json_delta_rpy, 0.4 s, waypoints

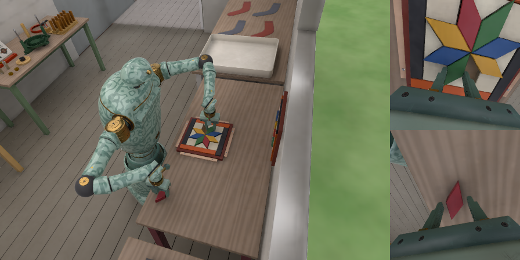R 352 -386 34, 0 0 -100, 100 -3 0, 56. L 482 100 41, 0 0 -100, -100 1 0, 37. Base. Camera 822 -946 1242, -26 62 -74, 95 30 -9

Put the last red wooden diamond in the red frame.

{"right": {"position": {"x": 0.0, "y": 0.0, "z": 0.1}, "rotation": {"roll": -0.1, "pitch": 0.4, "yaw": 0.5}, "grip": 0.28}, "left": {"position": {"x": -0.1, "y": 0.0, "z": 0.1}, "rotation": {"roll": 0.0, "pitch": 0.0, "yaw": 0.5}, "grip": 0.51}, "base": {"forward": 0.0, "left": 0.1, "turn_left": 0.0}}
